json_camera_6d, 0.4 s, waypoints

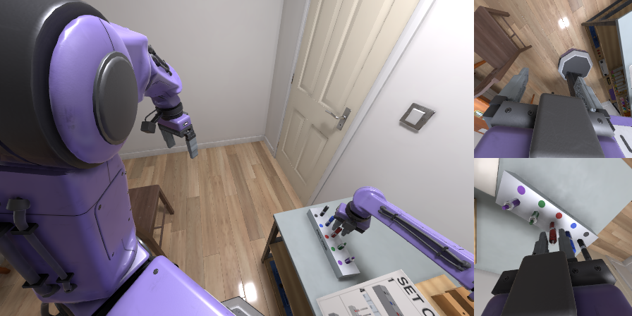R 411 284 632, 0 74 68, -78 -42 46, 24. L -185 -33 530, 0 73 68, 86 35 -37, 94. Base. Camera 758, 0 -73 -68
{"right": {"position": [0.411, 0.284, 0.632], "rotation": [-0.625, 0.529, -0.574, -0.781, -0.423, 0.460], "gripper": 0.024}, "left": {"position": [-0.185, -0.033, 0.530], "rotation": [0.510, -0.584, 0.632, 0.860, 0.346, -0.375], "gripper": 0.094}, "base": [0.000, 0.000, 0.000]}

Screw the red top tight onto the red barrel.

{"right": {"position": [0.411, 0.285, 0.632], "rotation": [-0.077, 0.675, -0.734, -0.997, -0.052, 0.057], "gripper": 0.024}, "left": {"position": [-0.184, -0.032, 0.530], "rotation": [0.510, -0.584, 0.632, 0.860, 0.345, -0.375], "gripper": 0.094}, "base": [0.000, 0.000, 0.000]}
